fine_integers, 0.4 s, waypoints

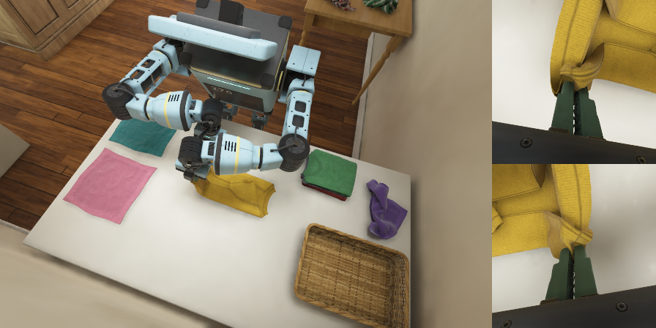R 370 -16 141, 13 -11 -99, 0 -99 11, 4. L 505 -19 141, 0 -10 -99, 1 99 -10, 4. Base. Camera 810 241 969, -45 -10 -88, -31 95 5
36973,-1618,14117,30291,109,1930,375,50471,-1864,14146,-136,-31362,1604,368,0,0,0

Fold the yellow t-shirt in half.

36966,-1458,14117,30262,111,1924,243,50444,-1680,14164,-129,-31361,1649,328,167,4465,2
